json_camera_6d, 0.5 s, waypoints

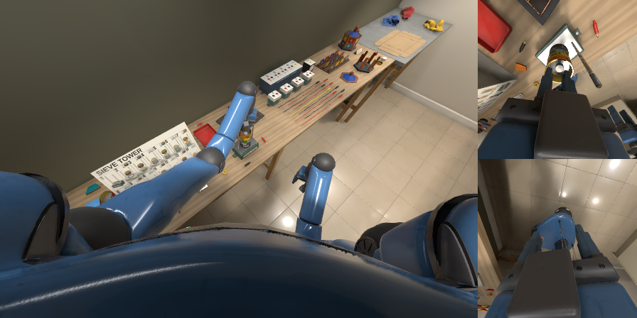R 309 123 779, 0 49 87, 88 41 -23, 69. L 33 -160 824, 0 48 87, 98 19 -10, 22. Base. Camera 840, 0 -48 -87
{"right": {"position": [0.309, 0.123, 0.779], "rotation": [0.472, -0.772, 0.427, 0.882, 0.411, -0.230], "gripper": 0.069}, "left": {"position": [0.033, -0.160, 0.824], "rotation": [0.217, -0.854, 0.473, 0.976, 0.190, -0.105], "gripper": 0.022}, "base": [0.000, 0.000, 0.000]}

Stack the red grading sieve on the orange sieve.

{"right": {"position": [0.309, 0.123, 0.779], "rotation": [0.472, -0.772, 0.427, 0.882, 0.411, -0.231], "gripper": 0.069}, "left": {"position": [-0.128, -0.216, 0.813], "rotation": [-0.062, -0.874, 0.482, 0.998, -0.056, 0.027], "gripper": 0.062}, "base": [0.000, 0.000, 0.000]}
